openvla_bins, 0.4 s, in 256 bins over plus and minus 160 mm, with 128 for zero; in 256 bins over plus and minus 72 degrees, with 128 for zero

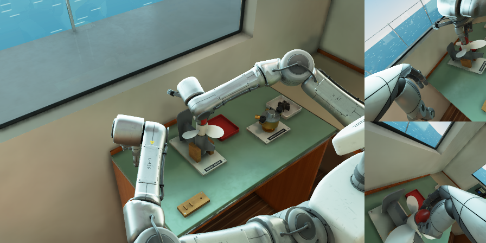R 78 -12 1376, 1 76 65, 56 -55 62, 28, tips 15 29 134, 26 72 135, 7 73 134, -11 46 60. L -151 104 1125, 2 75 66, 28 63 -72, 59, tips 12 -13 134, 26 -89 136, 7 -89 136, -11 -44 71. Camera 1123, -2 -75 -66

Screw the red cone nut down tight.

128 128 127 128 143 143 74 128 112 133 130 135 129 128 136 131 128 128 128 128 128 128 128 128 128 146 128 128 128 128 128 128 128 128 128 128 128 128
